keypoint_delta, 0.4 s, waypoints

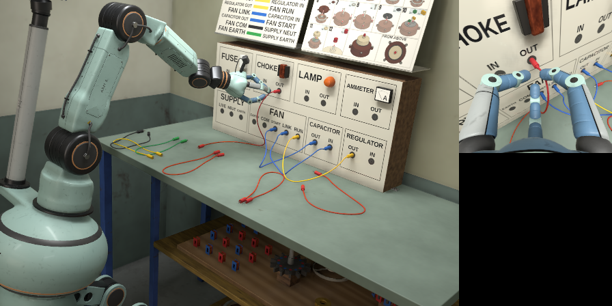R 149 402 1788, 90 26 35, 11 64 -76, 19, tips 0 -17 144, 16 7 146, -16 8 146. Base. Camera 630, 2 34 94, 100 -7 0

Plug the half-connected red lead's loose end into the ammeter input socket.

R453505508513517465476549495t500497502i503503501m498502501 B500500500
